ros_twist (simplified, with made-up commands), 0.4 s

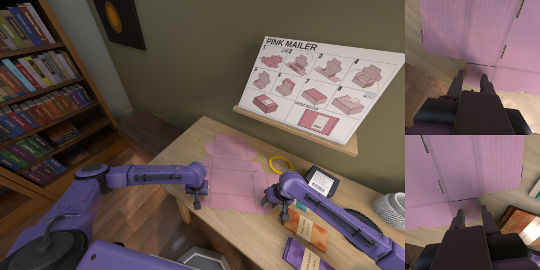R 414 -232 23, -1 7 -100, 11 -99 -7, 40. L 379 92 23, 1 -7 -100, 11 -99 7, 40. Base. Camera 129 18 706, 68 16 -71, 22 -98 0

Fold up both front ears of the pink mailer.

right_twist: {linear: {x: 0.000, y: 0.000, z: -0.014}, angular: {x: 0.00, y: 0.00, z: 0.00}}
right_gripper: {position: 0.040}
left_twist: {linear: {x: 0.000, y: -0.002, z: -0.014}, angular: {x: -0.01, y: 0.00, z: -0.01}}
left_gripper: {position: 0.040}
cmd_vel: {linear: {x: 0.000, y: 0.000}, angular: {z: 0.000}}
